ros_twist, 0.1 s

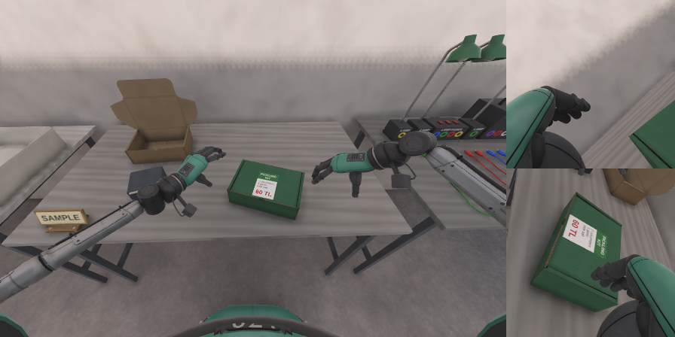R 438 -245 954, 2 -2 -100, 47 88 -1, 96, tips 15 -12 123, 21 106 124, 4 106 125, -12 107 122, -28 101 104. L 533 130 933, 60 -39 -70, -59 39 -71, 96, tips 15 13 123, 21 -106 124, 4 -106 125, -12 -107 121, -28 -105 102. Base. Head 0 43. Camera 106 0 1378, 69 0 -72, 0 -100 0

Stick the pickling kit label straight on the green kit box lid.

finished: true
